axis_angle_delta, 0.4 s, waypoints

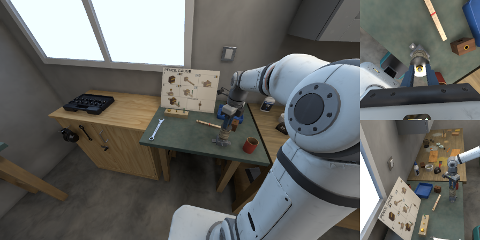R 493 18 145, 0 0 -100, 78 -63 0, 26. Camera 7 166 558, 74 15 -65, 20 -98 0

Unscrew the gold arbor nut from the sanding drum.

position: 0.0 0.0 0.0; rotation: -0.22 0.25 -0.94 0.2; gripper: 0.0
